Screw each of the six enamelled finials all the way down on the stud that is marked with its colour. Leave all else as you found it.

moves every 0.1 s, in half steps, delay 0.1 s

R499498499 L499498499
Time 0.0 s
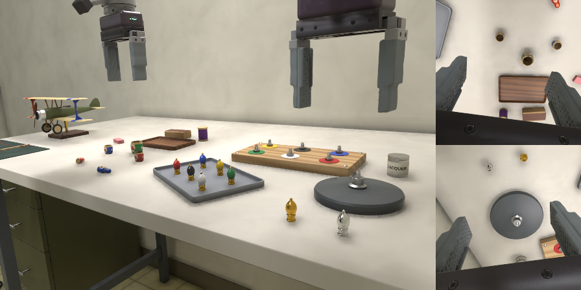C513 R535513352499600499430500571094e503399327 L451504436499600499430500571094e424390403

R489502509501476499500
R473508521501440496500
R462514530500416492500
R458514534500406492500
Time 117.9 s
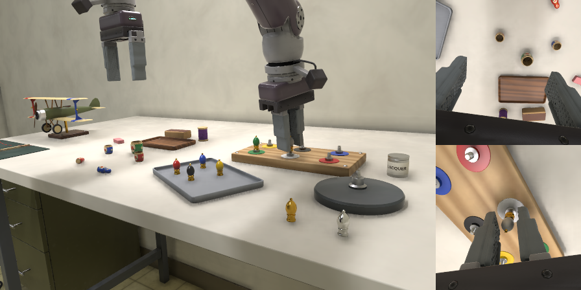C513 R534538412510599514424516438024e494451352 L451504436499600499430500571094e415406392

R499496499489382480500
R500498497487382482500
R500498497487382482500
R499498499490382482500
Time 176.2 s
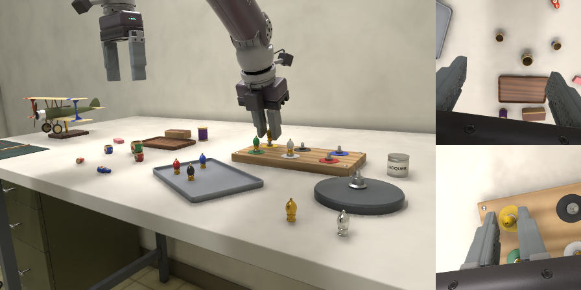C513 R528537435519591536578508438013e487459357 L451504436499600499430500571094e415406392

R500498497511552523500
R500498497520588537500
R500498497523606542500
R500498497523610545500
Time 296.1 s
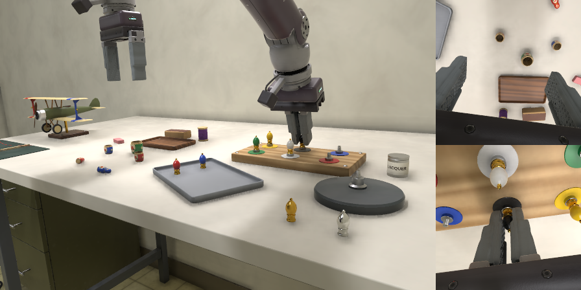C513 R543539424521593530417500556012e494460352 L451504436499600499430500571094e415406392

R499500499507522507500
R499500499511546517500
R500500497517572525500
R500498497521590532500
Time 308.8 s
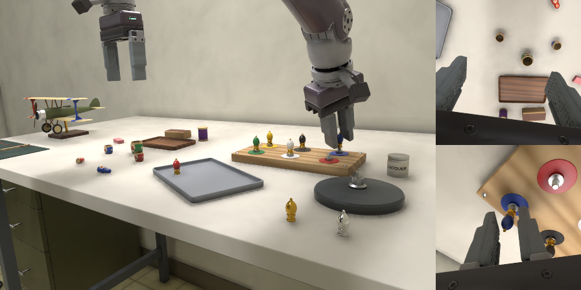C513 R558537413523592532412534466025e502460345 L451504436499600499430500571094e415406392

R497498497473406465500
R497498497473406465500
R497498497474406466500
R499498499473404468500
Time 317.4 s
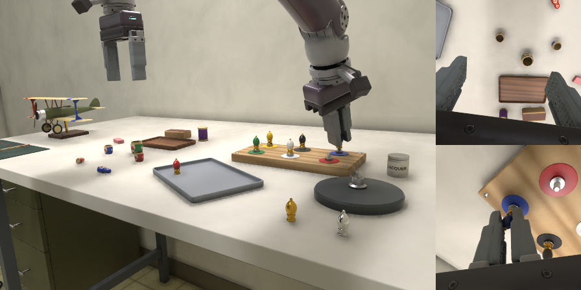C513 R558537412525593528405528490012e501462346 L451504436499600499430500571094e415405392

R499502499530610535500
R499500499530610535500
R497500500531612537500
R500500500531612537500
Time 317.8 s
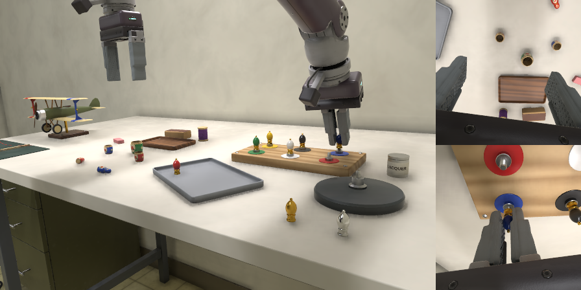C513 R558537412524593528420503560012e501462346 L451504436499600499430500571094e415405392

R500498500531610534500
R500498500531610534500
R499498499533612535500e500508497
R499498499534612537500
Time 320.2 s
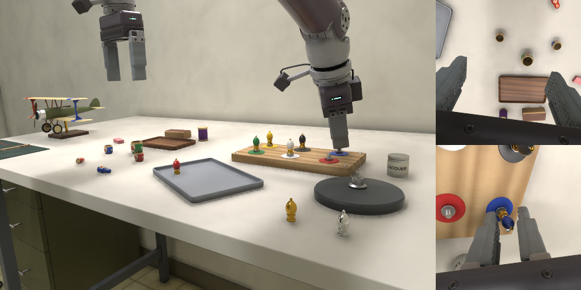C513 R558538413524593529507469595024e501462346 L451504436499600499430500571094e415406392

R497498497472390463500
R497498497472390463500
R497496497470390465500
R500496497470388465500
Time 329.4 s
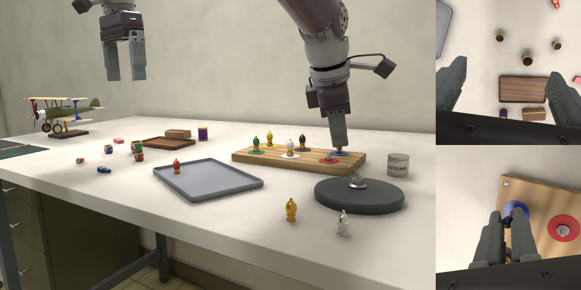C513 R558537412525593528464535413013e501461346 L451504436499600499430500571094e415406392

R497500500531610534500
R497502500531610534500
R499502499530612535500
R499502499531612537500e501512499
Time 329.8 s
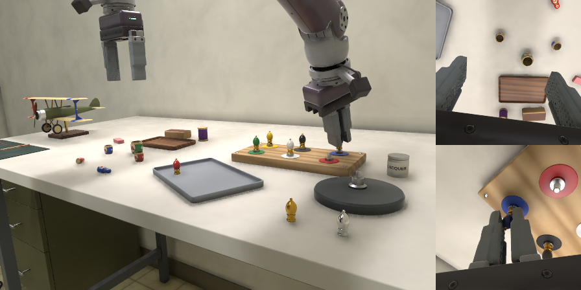C513 R558537412525593528407531479013e501461346 L451504436499600499430500571094e415406392

R499502499530610535500
R499500499530610535500
R497500500530612535500
R500498500531612537500
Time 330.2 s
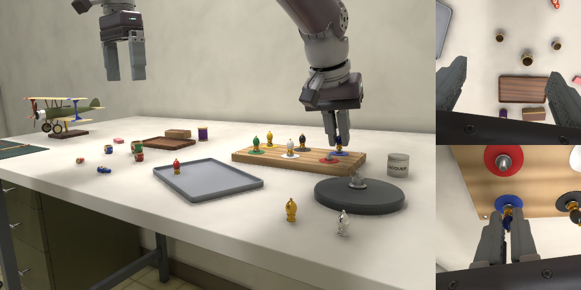C513 R558538412524593528420503560012e501462346 L451504436499600499430500571094e415406392

R500498500533610535500
R500498500531610534500
R499498499533612535500
R499498499533612535500
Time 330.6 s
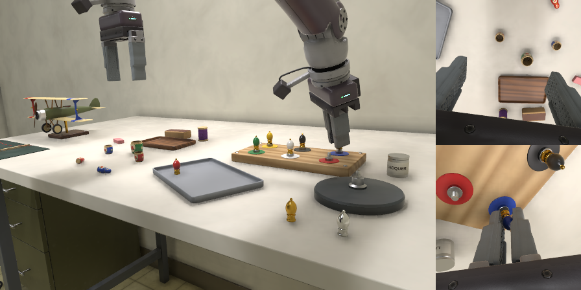C513 R558538413525593527493474596013e501462346 L451504436499600499430500571094e415406392

R499498499533612535500
R499500499533610535500
R499500499533610535500
R500502497531612534500
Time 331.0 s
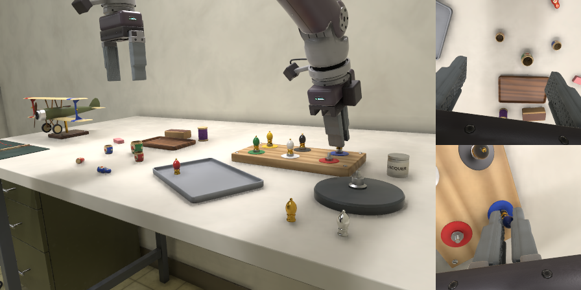C513 R558538413524593528579465550013e501461346 L451504436499600499430500571094e415406392

R500502497528612534500
R500502497528612534500
R499502499527602532500
R499500499517560520500
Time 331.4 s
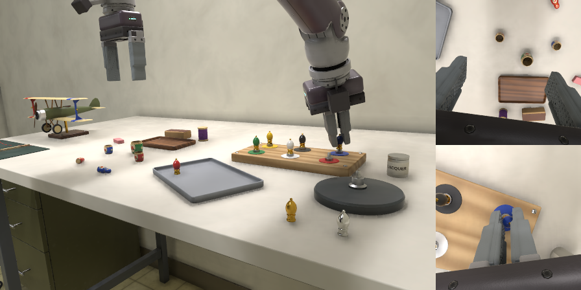C513 R558538413524593528593485468012e501461346 L451504436499600499430500571094e415406392

R499500499503508503512
R499500499487452484500e500508500
R499498499476410470500
R497496497473392465500
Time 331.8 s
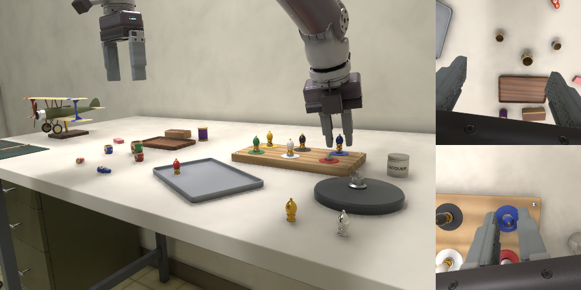C513 R558538413524593528593486466024e501462346 L451504436499600499430500571094e415406392

R497496497473388465500
R499498496470388465500
R499498496470390465500
R499498499470390465500e499514499 Le503500503
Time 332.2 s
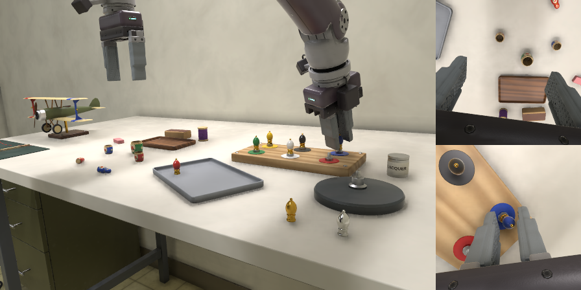C513 R558538413524593529580464548024e501461346 L451504436499600499430500571094e415406392

R499496499470388465500
R497498497470388465500
R499498496470390465500
R497498497470390465500
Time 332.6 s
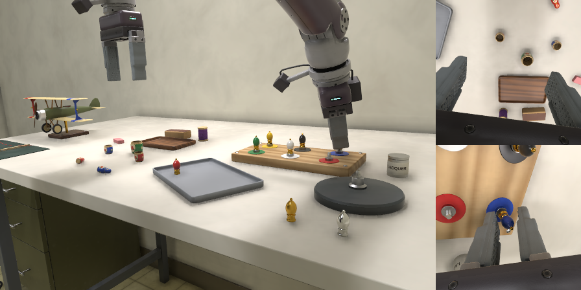C513 R558538413524593528507469595024e501462346 L451504436499600499430500571094e415406392

R497498497470388465500
R497498497470388465500
R500498497470390465500
R499498496470390465500
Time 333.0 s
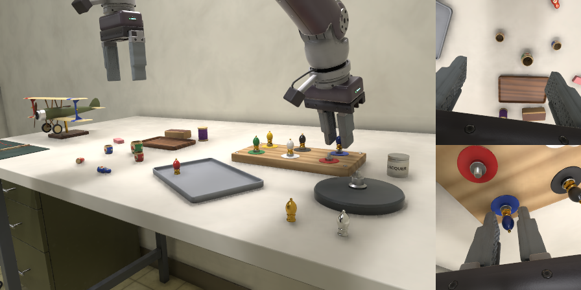C513 R558538413524593528428497570024e501462346 L451504436499600499430500571094e415406392

R497498497470388465500
R499496499470388465500
R497498497470390465500
R499498499473390465500
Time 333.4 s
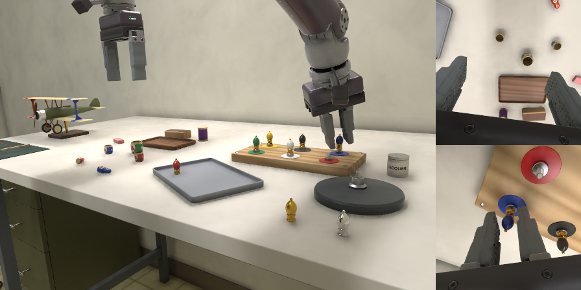C513 R558538413524593528406530481024e501462346 L451504436499600499430500571094e415406392

R499496499473388465500
R499498496470388465500
R499498496470390465500
R497498497472390463500
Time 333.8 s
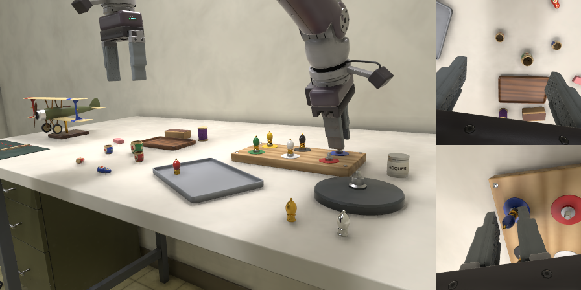C513 R558538413524593528452537420024e501462346 L451504436499600499430500571094e415406392

R499496499472388463500
R499498499472388463500e499512499 Le501500501
R500498497473396468500
R499498496483436480500
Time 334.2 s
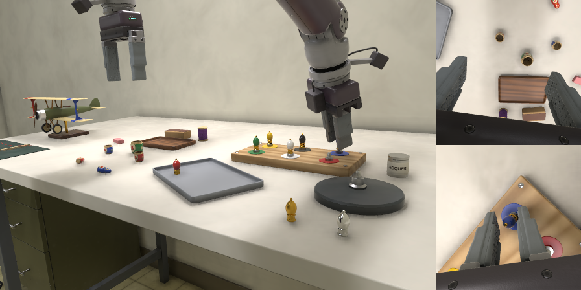C513 R558538413524593528546515412024e501463346 L451504436499600499430500571094e415405392

R497498497494476492500
hold
hold
R499498496501506501476
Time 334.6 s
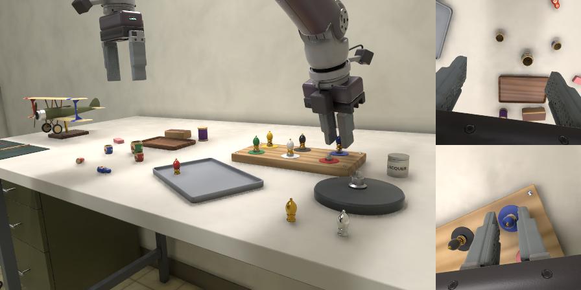C513 R558538413524593529563507423024e501462346 L451504436499600499430500571094e415406392

R500498497504516504500
R500498497514552517500
R499498499524590530500
R499498499530608535500
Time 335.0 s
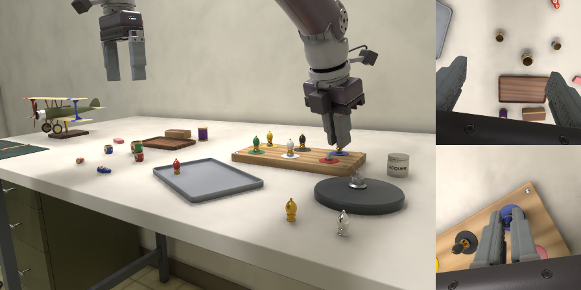C513 R558538413525593528548514413012e501462346 L451504436499600499430500571094e415406392

R499498499530612535500
R499498499530612535500
R499500499533612535500
R499500499533612535500
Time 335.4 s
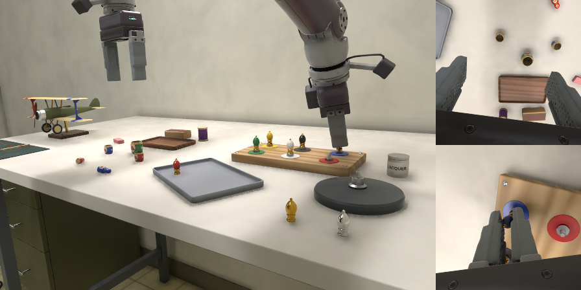C513 R558538412524593527465534413013e501463346 L451504436499600499430500571094e415406392

R499500499533610535500
R499500499531610534500
R499502499530612535500
R499502499530612535500
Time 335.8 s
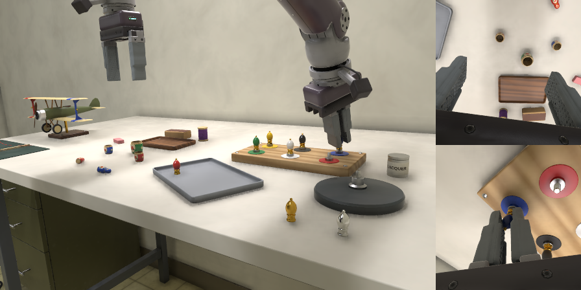C513 R558538412524593528407531479012e501462346 L451504436499600499430500571094e415406392

R499500499530610535500
R499500499530610535500
R499500499530612535500
R499500499531612537500
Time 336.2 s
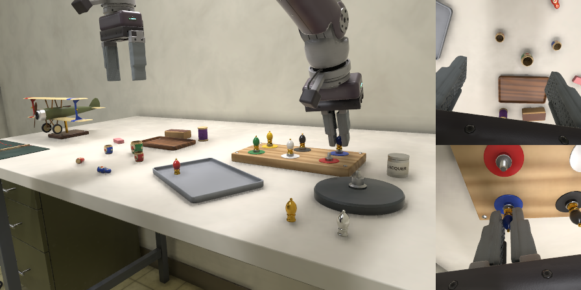C513 R558538412524593528427499568012e501462346 L451504436499600499430500571094e415406392

R499498499531610537500
R499498499530610535500
R499498499533612535500
R499498499533612535500e500508497 Le501500501
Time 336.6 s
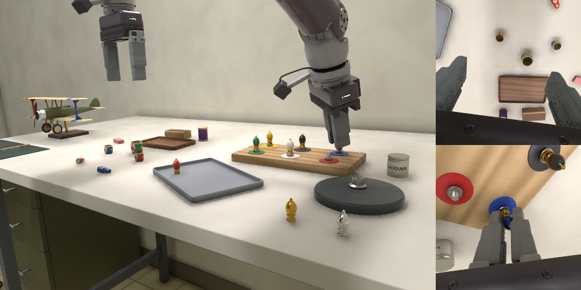C513 R558538413524593527493474596013e501462347 L451504436499600499430500571094e415406392

R499500499533610535500
R499500499533612535500
R499500499531612534500
R499500499531610534500
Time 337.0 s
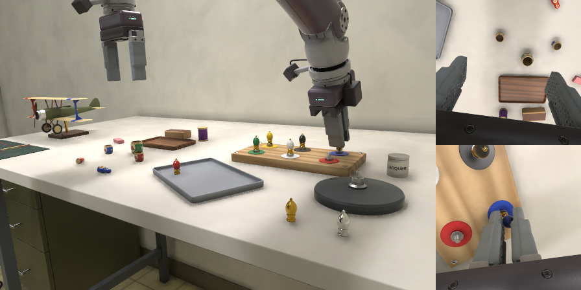C513 R558538413524593528572464559013e501462346 L451504436499600499430500571094e415405392

R499502499531610534500
R499502499530612535500
R499502499527604532500
R499500499516560518500
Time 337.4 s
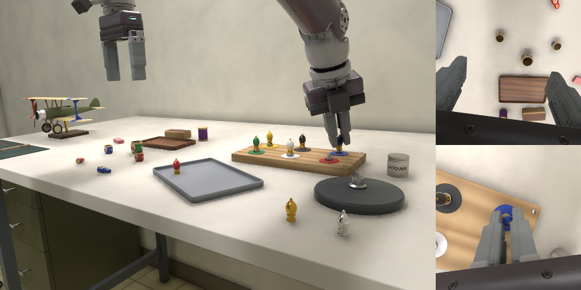C513 R558538413524593528596482478012e501462346 L451504436499600499430500571094e415405392

R499500499503508503512
R499500499489452486500
R499500499477410472500
R497496497472392466500
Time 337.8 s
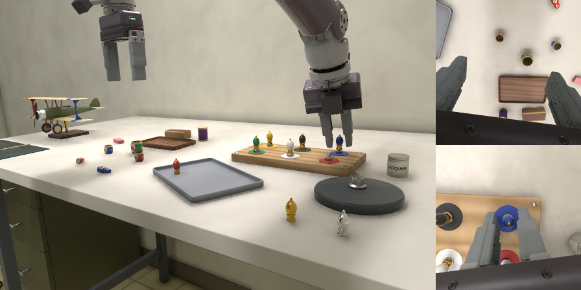C513 R558538413524593528595482476024e501462346 L451504436499600499430500571094e415405392

R497496497470388465500
R499496496472388463500
R499498496472388463500
R499498499470388465500
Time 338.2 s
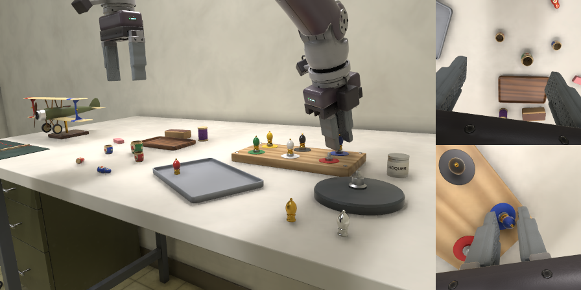C513 R558538413525593529580464549024e501461346 L451504436499600499430500571094e415405392

R499496499470390465500
R499498499470390465500
R497498497470388465500e500512500
R497498497470388465500
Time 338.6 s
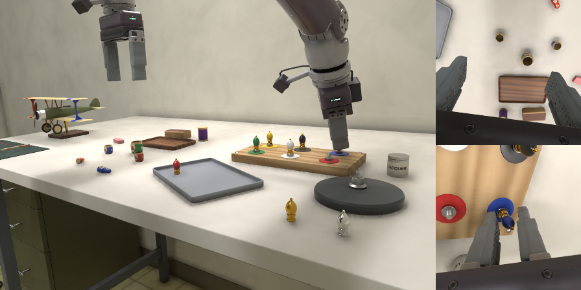C513 R558538413525593528506469595024e501461346 L451504436499600499430500571094e415405392

R499498496470390465500
R500496497470390465500
R497498497470390465500
R497498497470390465500
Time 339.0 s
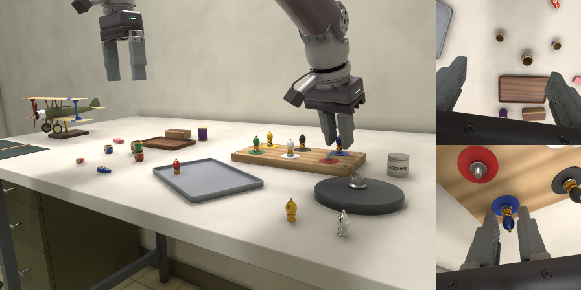C513 R558538413524593528428498569024e501462346 L451504436499600499430500571094e415406392

R497498497470388465500
R499498496470388465500
R499498496470390465500
R499498499470390465500
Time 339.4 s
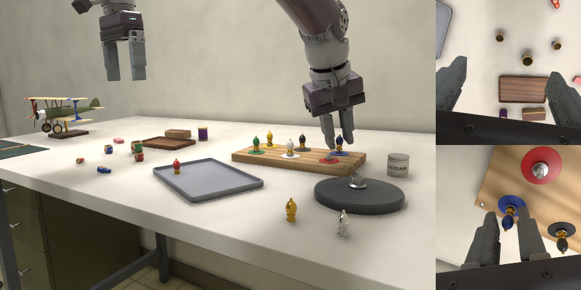C513 R558538413524593528407530481024e501462346 L451504436499600499430500571094e415406392

R497498497470388465500
R497498497473388465500
R500496497473390465500
R500498497472390463500
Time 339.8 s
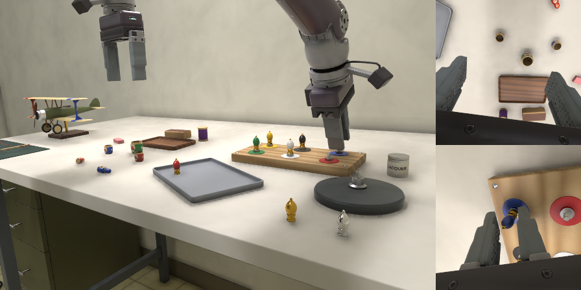C513 R558538413524593529463536414024e501462346 L451504436499600499430500571094e415406392

R499498499472388463500
R499498499470388465500
R499496499472398466500e499512499 Le501500501
R497496497484436479500
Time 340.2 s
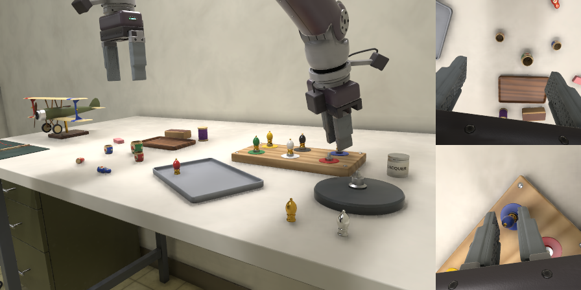C513 R558538413524593528546514413024e501462346 L451504436499600499430500571094e415406392

R497498497494476492500
hold
hold
R500496497503506503476
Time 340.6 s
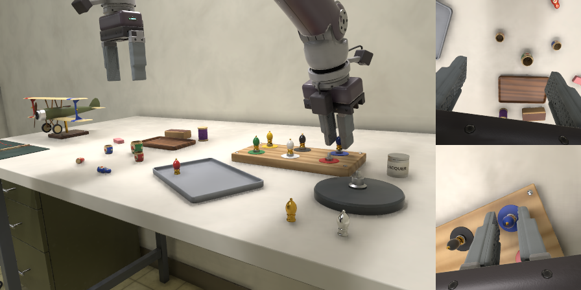C513 R558538413525593528563507423024e501462346 L451504436499600499430500571094e415406392

R499496496506516506500
R497496497514552517500
R497496497524590530500
R497498497530608535500
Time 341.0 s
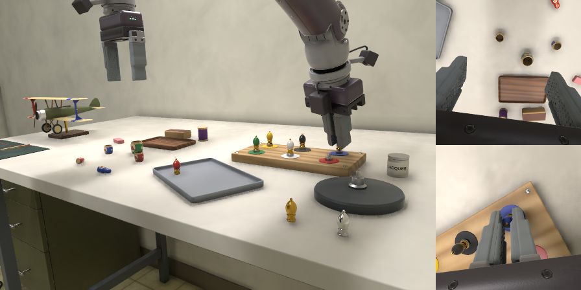C513 R558538413524593528548514413012e501462346 L451504436499600499430500571094e415406392

R499498499530612535500
R499498499531612537500
R499498499533610535500
R499500499533610535500
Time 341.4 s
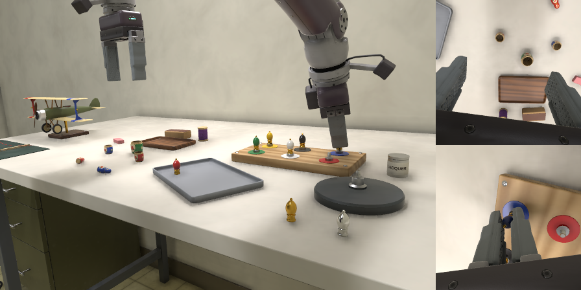C513 R558538412524593527464535413013e501462346 L451504436499600499430500571094e415405392

R499500499531612534500
R499500499530612535500
R499500499530610535500
R499502499531610534500
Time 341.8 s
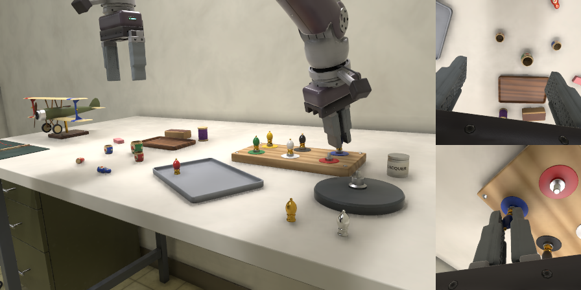C513 R558538412524593528405528489012e501462346 L451504436499600499430500571094e415406392

R499500499530612535500
R499500499530612535500
R499500499530610535500
R499500499531610537500
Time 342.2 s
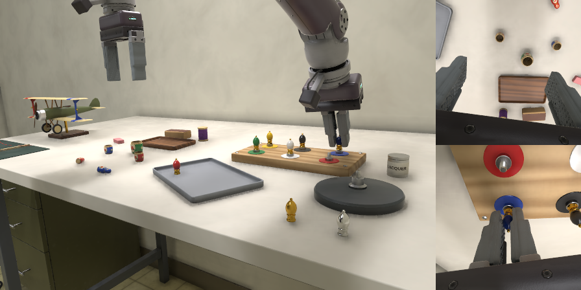C513 R558538412525593528427499568012e501461346 L451504436499600499430500571094e415406392

R499498499531612537500
R499498499530612535500e500512497 Le501500501
R499498499533610535500
R500498497533610535500
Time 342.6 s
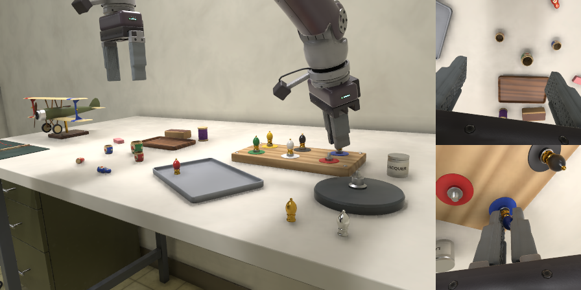C513 R558538413524593527504471596013e501462346 L451504436499600499430500571094e415405392

R500500497533612535500
R500500497531612534500
R500500497531612534500
R499500499531612534500
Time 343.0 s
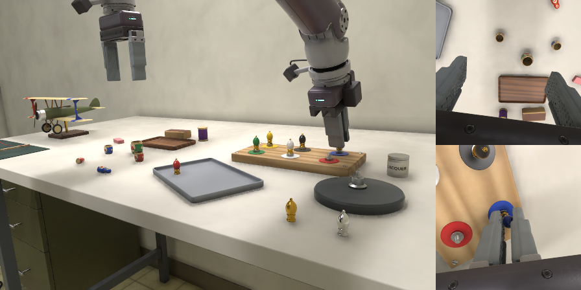C513 R558538413524593528572464560013e501462346 L451504436499600499430500571094e415405392

R499502499531612534500
R500502497530610535500
R500502497527602532500
R499500499516560518500
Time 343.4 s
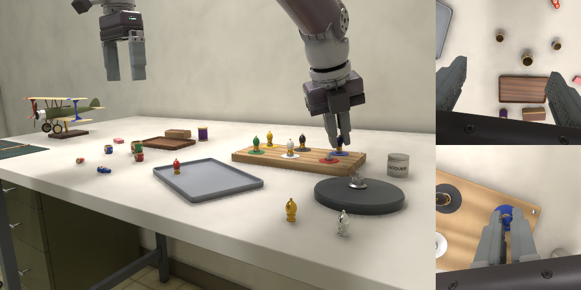C513 R558538413524593529596482478012e501462346 L451504436499600499430500571094e415405392

R499500499501508501512
R499500499487452484500
R499500499477410472500
R499496499472392466500
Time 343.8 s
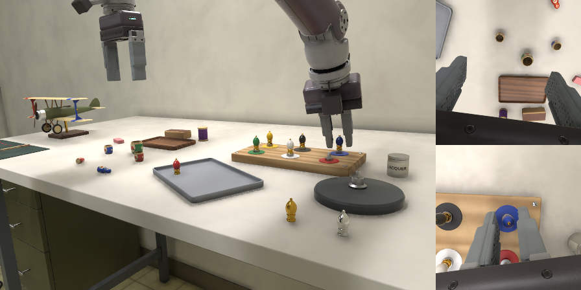C513 R558539413524593528595482476024e501462346 L451504436499600499430500571094e415405392

R499496496470388465500
R497496497470388465500
R497496497473388465500
R497498497472390466500
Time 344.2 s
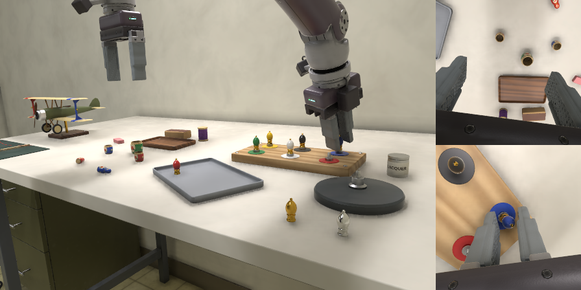C513 R558538413524593528573463558024e501462346 L451504436499600499430500571094e415405392

R500498497470390465500
R500498497470388465500e500512500
R497498497470388465500
R497498497470388465500
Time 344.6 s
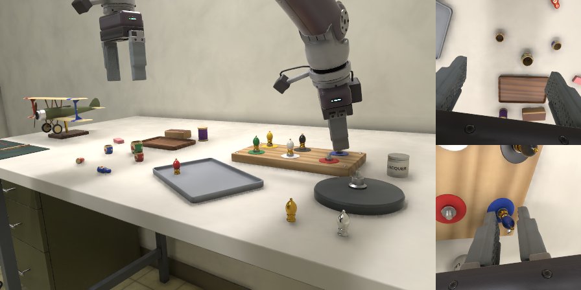C513 R558538413524593528506469595024e501462346 L451504436499600499430500571094e415406392

R497498497472390463500
R499498496472390463500
R497498497470390465500
R499496499470390465500
